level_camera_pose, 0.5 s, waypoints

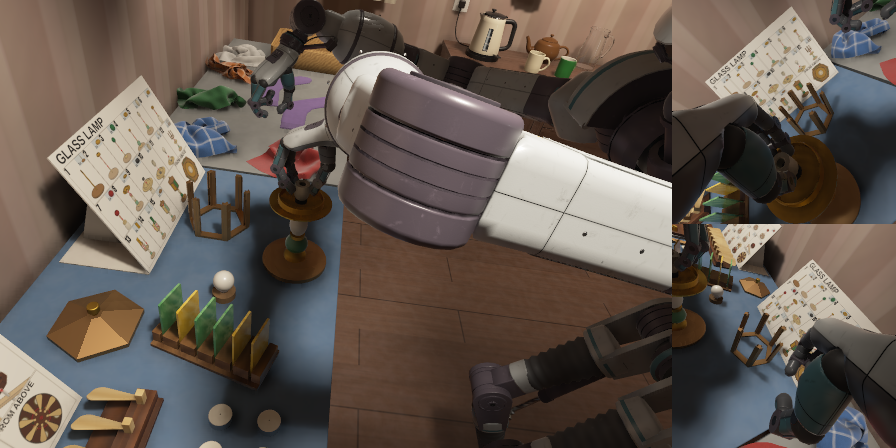R -97 513 1085, 4 100 -4, -75 0 -66, 16, tips 24 33 134, 25 83 136, 9 54 93. L 4 513 778, 0 100 -2, 97 0 -24, 21, tips 21 -37 153, 34 -78 154, 8 -79 154. Base. Camera 1481, 8 61 79, 99 -14 0
R476628521504600496425500434016t500500500i500500500m500500500 L501628445500600498597500476021t500500500i500500500m500500500 B500500500

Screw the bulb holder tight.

L500628445500600500552500414007t503473490i498513496m500512495
